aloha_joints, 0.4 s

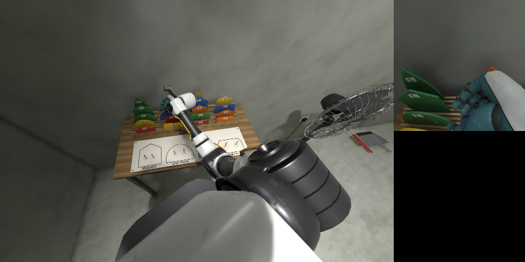R joints 22 8 90 22 -59 54, 621 -211 172, 36 68 -63, 82 -56 -14, 18, tips 15 30 124, 21 63 125, 4 63 125, -13 63 121, -27 66 110. Torso joints 427. Base. Head -37 55. Camera 51 -47 727, 46 -35 -82, -60 -80 0
[0.375, 0.135, 1.565, 0.379, -1.023, 0.943, 0.19, 0.015, 0.030, 0.124, 0.021, 0.063, 0.125, 0.004, 0.063, 0.125, -0.013, 0.063, 0.121, -0.027, 0.066, 0.110, 0.427, 0.000, 0.000, 0.000, -0.645, 0.953]

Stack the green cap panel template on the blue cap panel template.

[0.560, -0.038, 1.211, 0.091, -0.601, 0.946, 0.19, 0.016, 0.029, 0.124, 0.021, 0.063, 0.125, 0.004, 0.063, 0.125, -0.013, 0.064, 0.121, -0.027, 0.066, 0.110, 0.427, 0.000, 0.000, 0.000, -0.644, 0.953]
